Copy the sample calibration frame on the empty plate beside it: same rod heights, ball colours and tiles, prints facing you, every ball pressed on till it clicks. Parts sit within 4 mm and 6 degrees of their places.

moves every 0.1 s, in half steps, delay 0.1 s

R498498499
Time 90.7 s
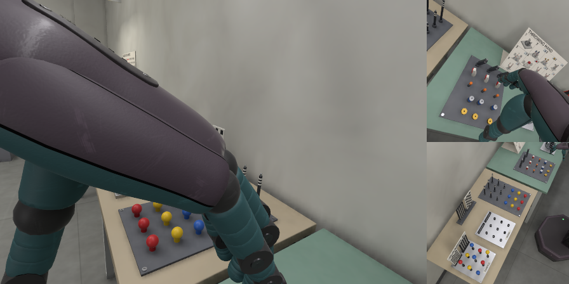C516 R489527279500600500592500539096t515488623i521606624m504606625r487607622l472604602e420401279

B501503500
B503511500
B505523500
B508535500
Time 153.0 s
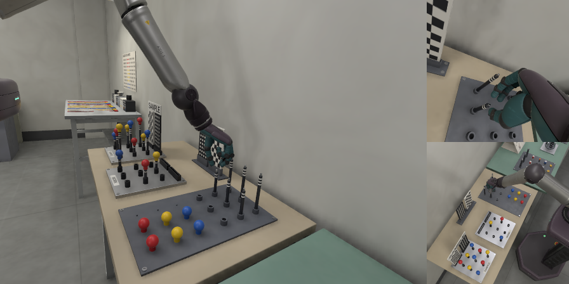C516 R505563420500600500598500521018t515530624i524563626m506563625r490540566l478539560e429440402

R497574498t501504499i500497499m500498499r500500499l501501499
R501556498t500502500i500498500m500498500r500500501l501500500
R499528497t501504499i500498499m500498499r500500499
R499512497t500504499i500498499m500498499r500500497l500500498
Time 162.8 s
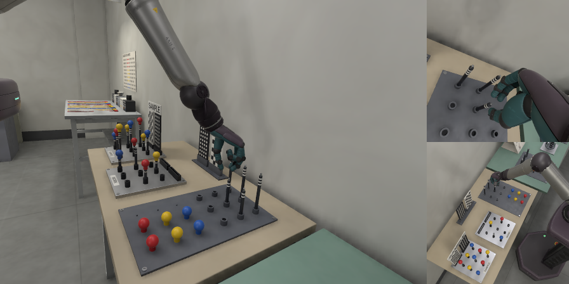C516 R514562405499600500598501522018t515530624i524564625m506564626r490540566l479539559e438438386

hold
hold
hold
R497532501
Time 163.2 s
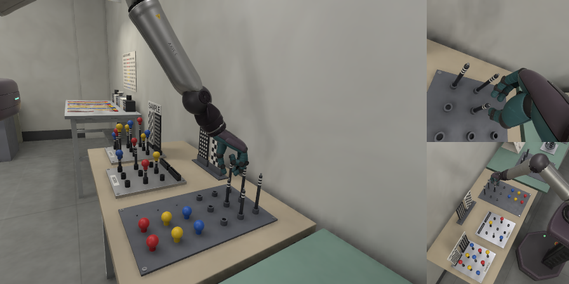C516 R515563405500600500598500521018t515530624i524564625m506564626r490540566l479539559e439439387

R497564501m500499500
R496574500t500505499i499499500m500497499r500500499
R498556499t500502500i500498500m500498500r499500500
R499528497t500504499i499499500m500498499r500500499
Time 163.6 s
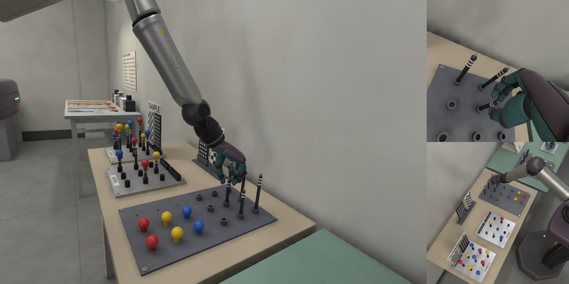C516 R515574405500600500598500521014t515533624i524563625m506562625r490540566l479539559e442447390

Rt500500501i500498500m500500501r500500501
Rt500503500i500499500m500498500r500501500
Ri500497500m500496500
Rt500505500i500496500m500495500
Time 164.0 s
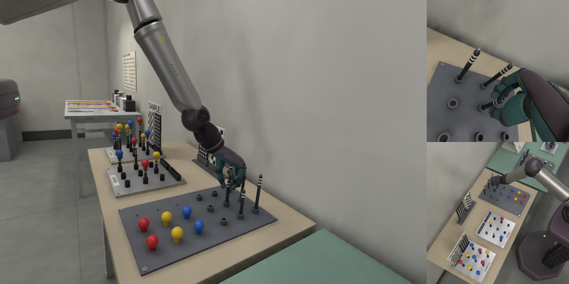C516 R515575405500600500598500521010t515535624i524561625m506560625r490540566l479539559e442449390

Rm500495500
Rt500504500i500496500m500495500
Rt500504500i500496500m500495500
Rt500499500i500496500m500499500
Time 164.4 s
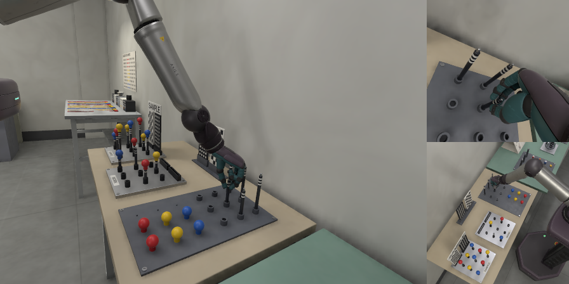C516 R515575405500600500598500521003t515538625i524557625m506554626r490541566l479539559e442449390

Rt500504499i500499500m500499499
Rt501507497i499499499m500498498r500500497l500500498
Rt501508497
Rt500506498i499498499r500500497l500500497
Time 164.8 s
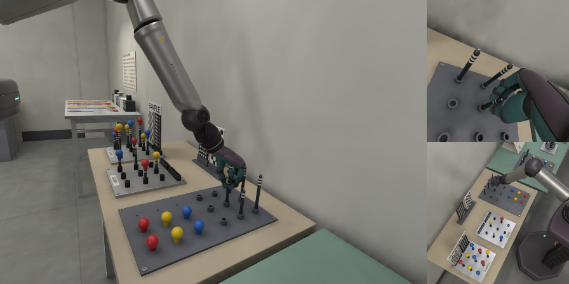C516 R515575405500600500598500521001t515540624i524558626m506554625r490541564l479539558e442449390

Rt500504500i499496499r500500497
Rm500498500l500501498
Rt500504499r500501498
hold
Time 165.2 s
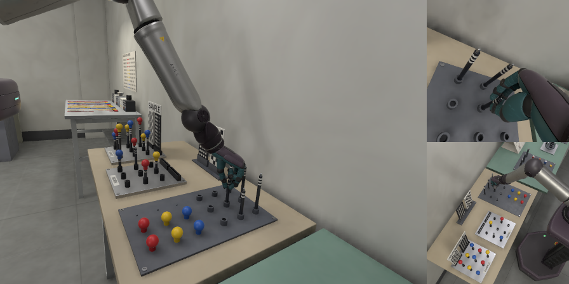C516 R515575405500600500598500521001t515539625i523557626m506553625r490541561l478540555e442448390

R498496499
R498480499
R494460498t500504499i500497499
R476438504t500503499m500499500
R452428512500498500500i500498499r500500501
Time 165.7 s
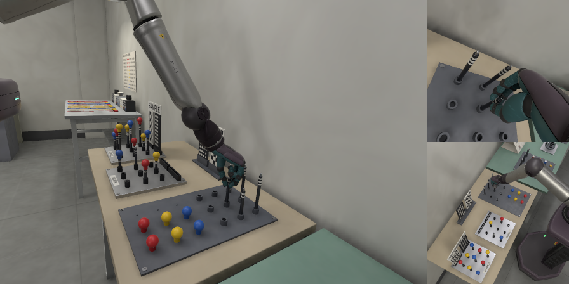C516 R514572405500600500598500521001t515539624i524557626m506553625r490541561l478540555e440444390

R420428525500490500500
R399436533500482500500t500503499m500500499l501500501
R387446537499476502500r500500501e431432520
R382454536499476502500t500502499e429438519
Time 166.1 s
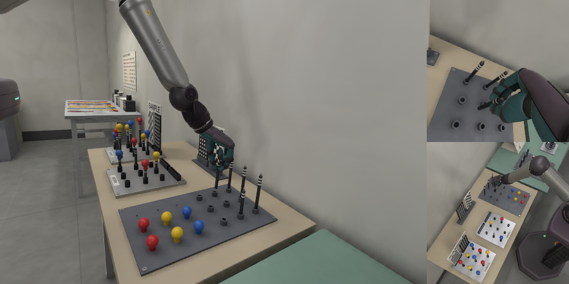C516 R501560410501600501596499527001t515539624i524557625m506554625r490541561l479540556e429431393

R379460537499474502500
R378462539500474500500m500499500l500499501
R377466538500474500500r500499501
R377470538500474500500
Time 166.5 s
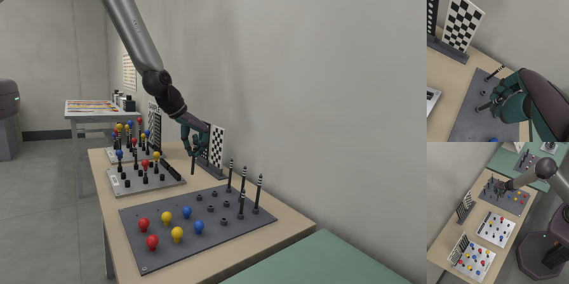C516 R481553417501600500591500541001t515539624i524557625m506554625r490541562l479540557e416421396

R375474539499474502500
R377476538501474503500
R374480538501474503500
R374484538502474501500
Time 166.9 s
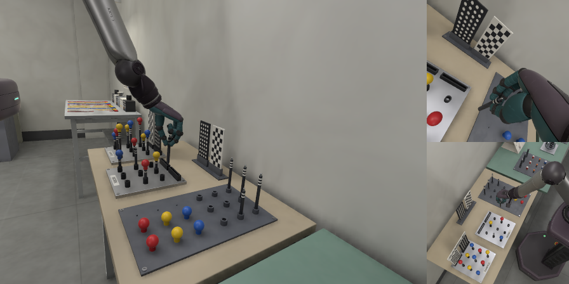C516 R460548424500600500584500555001t515539624i524557625m506554625r490540563l479539557e404415398

R373490540500474500500
R373496540500474500500
R375510539500474500500
R380524535500474500500
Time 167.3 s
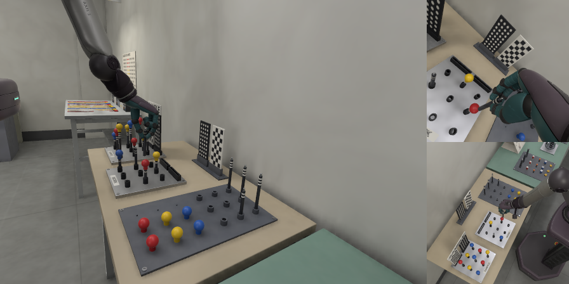C516 R438547432500600500574500567001t515539624i524557625m506554625r490540563l479539557e390413401

R404542529500474500500
R431552520502474501500
R461550509e502542546
R482538503
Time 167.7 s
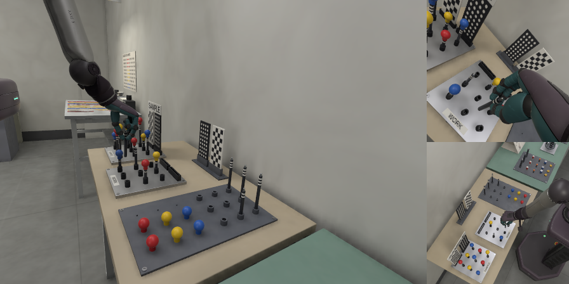C516 R422554437501600500563500578001t515539624i524557625m506554625r490540563l479539557e387418409

R494520498500498500500
R497508498
hold
hold
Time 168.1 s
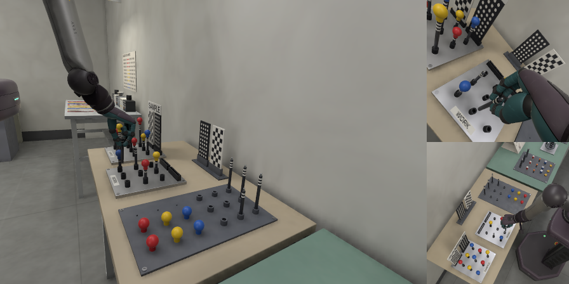C516 R421558437500600500561500579001t515539624i524557625m506554625r490540563l479539557e386421412

hold
R503516499
R504534500
R504546500
R502546501
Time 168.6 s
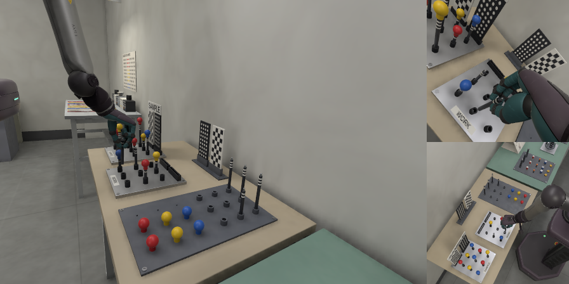C516 R421562437500600500561500579001t515539624i524557625m506554625r490540563l479539557e388426416

R499538497
R498532496
R496530495
R496530495
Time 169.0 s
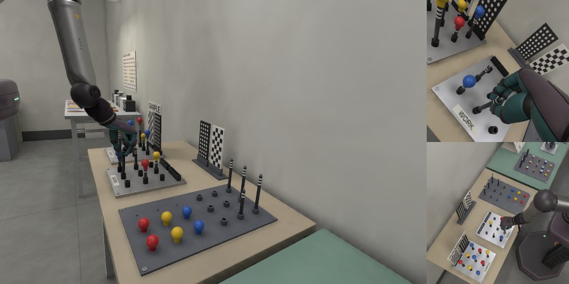C516 R421568438500600500562500579001t515539624i524557625m506554625r490540563l479539557e389432420

R498528496
R498522496
R499514497
hold
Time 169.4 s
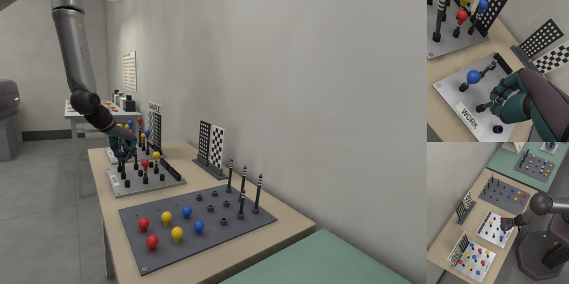C516 R421573437500600500562500579001t515539624i524557625m506553625r490540563l479539557e390436423

hold
R499498497
hold
Rt501502500
Rt500501500i500499500
Rt500499500i500501500m500501500
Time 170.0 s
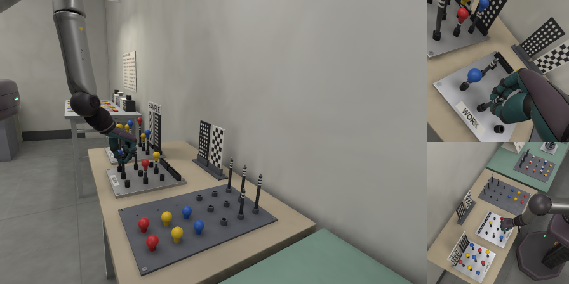C516 R421574437500600500562500579002t515538624i524557625m506553625r490540563l479539557e390437423

Rt500497500i500503500m500504500
Rt500495500i500506500m500506500
Rt500493500i500508500m500511500r500500501l500500501
Ri500504500m500507500r500500502l500500502
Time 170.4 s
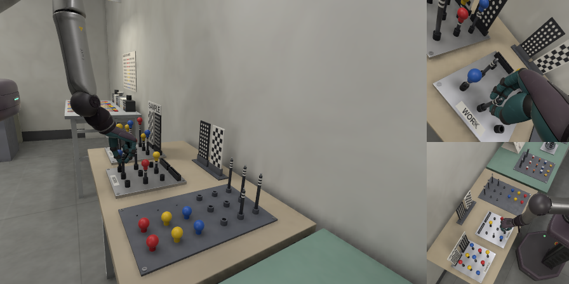C516 R421574437500600500562500579009t515535624i524561625m506558625r490540563l479539557e390437423

hold
Rr500500502
R499498497l500500501
R499494497
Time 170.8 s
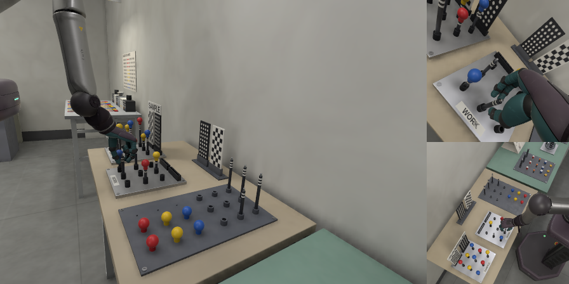C516 R421574437500600500562500579018t515531624i524564625m506564625r490540565l479539559e390437423

R499476497
R503456495
R523436486
R549430475
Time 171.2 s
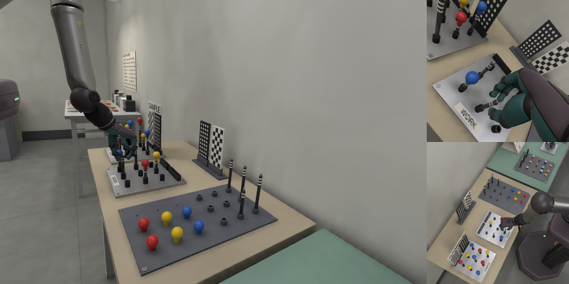C516 R422568437500600500562500579018t515531624i524564625m506564625r490540566l478539560e390431419

R582442460500508500500
R608458450500516500500
R622472442499524502500e573480449
R629478439500526500500e574488450
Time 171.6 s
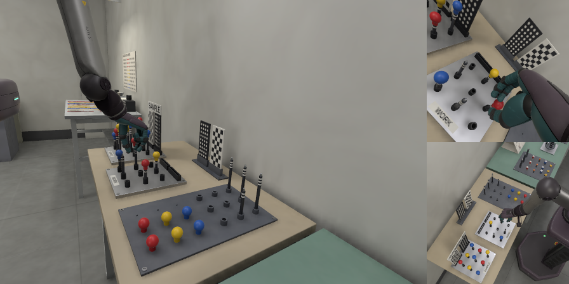C516 R438560429500600500567500574018t515531624i524564625m506564625r490540566l478539560e401423409

R629484439500526500500e573494452
R629488439500526500500e573500449
R629490439500526500500e571504448
R630492438500526500500e569508447
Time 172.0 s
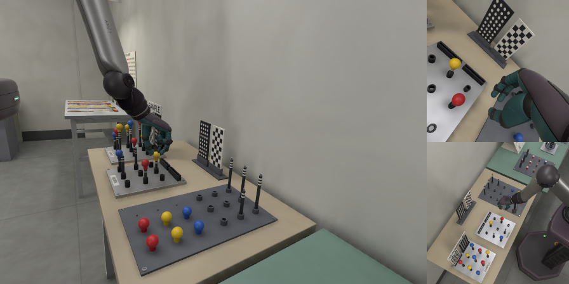C516 R461558419500600500578500563018t515531624i524564625m506564625r490540566l478539560e414422400

R630494438501526498500
R630496438501526498500
R629496439501526498500
R630498438500526500500
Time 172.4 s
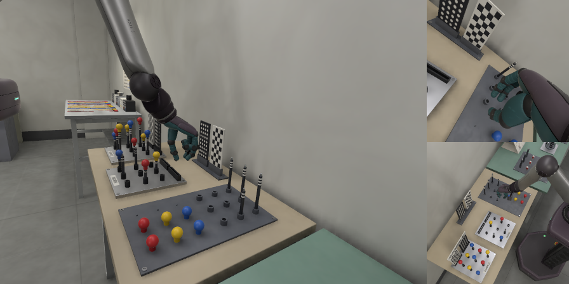C516 R483557409500600500587500550018t515531624i524564625m506564625r490540566l478539560e425425390

R629500439500526500500
R630502438500526500500
R629506439501526498500
R626510440501526498500
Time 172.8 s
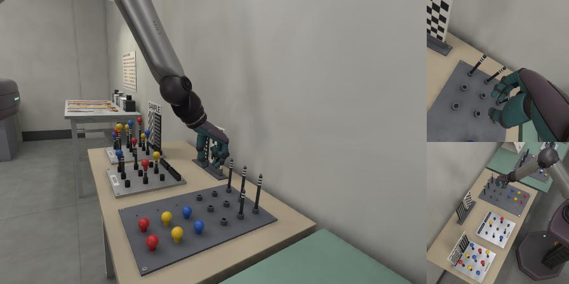C516 R505558399499600500593501536018t515531624i524564625m506564625r490540566l478539560e437430377

R611516448501526498500
R592520456498524499500
R559524471499518497500
R531522484
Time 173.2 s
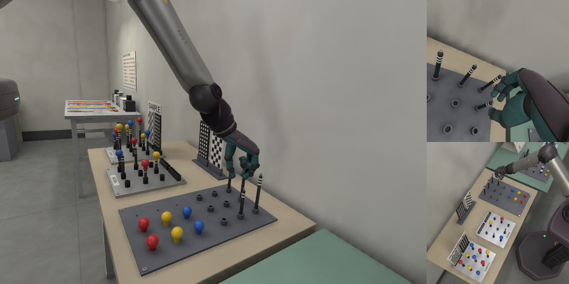C516 R522561391499600500597501523018t515531624i524564625m506564625r490540566l478539560e445438370

R511516493
hold
R498502499500500500500
hold
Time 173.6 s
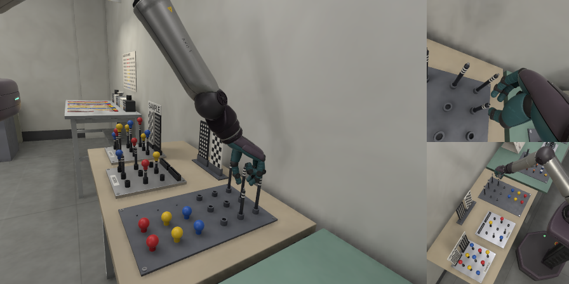C516 R524563390500600500598500521018t515531624i524564625m506564625r490540566l478539560e446440371

hold
R498532499
R497562501
R497574501t500504499i499498499m500498499r500500499l501500499
R497556501t500502500i500497500m500498500r499500500l501500500
